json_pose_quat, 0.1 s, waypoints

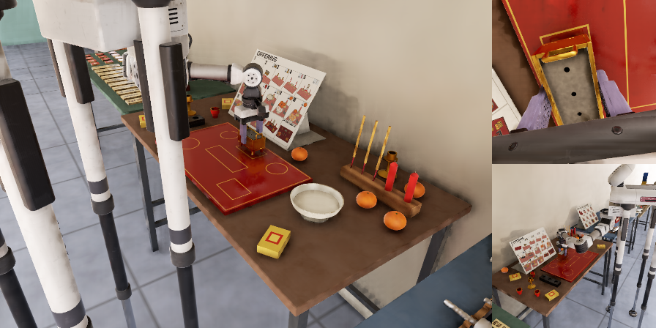R 633 26 62, -1 0 -100, -94 35 1, 52. Base. Camera -312 -653 631, 69 52 -50, 60 -80 1
{"arm": {"position": [0.633, 0.026, 0.062], "rotation": [0.002, 0.571, -0.821, -0.003], "gripper": 0.052}, "base": [0.000, 0.000, 0.000]}

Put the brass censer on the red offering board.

{"arm": {"position": [0.633, 0.026, 0.058], "rotation": [-0.002, 0.575, -0.818, -0.001], "gripper": 0.067}}
